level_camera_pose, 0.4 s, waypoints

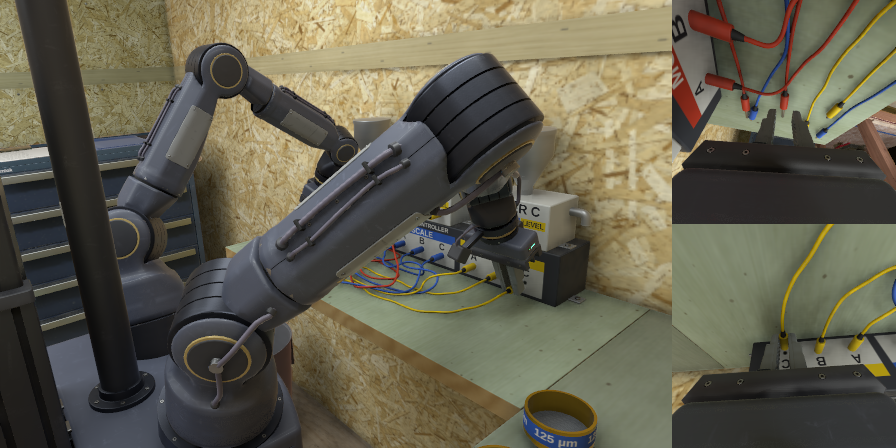R 287 363 769, 33 90 26, -62 0 79, 12. L -74 353 1134, -33 91 26, -62 0 -78, 22. Base. Camera 1180, -1 30 96, 100 5 0
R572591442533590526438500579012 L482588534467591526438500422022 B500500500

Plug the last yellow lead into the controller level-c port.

R574591444533591526438500579000 L481590532467591526438500422039
